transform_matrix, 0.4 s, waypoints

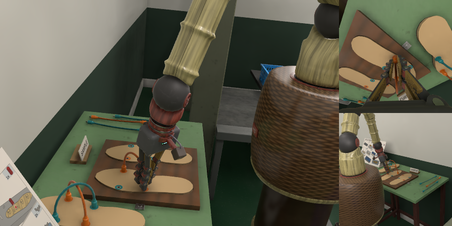R 544 236 53, 16 -19 -97, 77 64 0, 12. Camera 537 1000 589, -5 -91 -41, -100 1 9
matrix: -0.619 0.770 0.157 0.544 0.746 0.639 -0.188 0.236 -0.245 0.001 -0.970 0.053; gripper: 0.012

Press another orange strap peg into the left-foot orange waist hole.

matrix: -0.619 0.770 0.155 0.540 0.746 0.638 -0.191 0.233 -0.246 -0.003 -0.969 0.040; gripper: 0.000
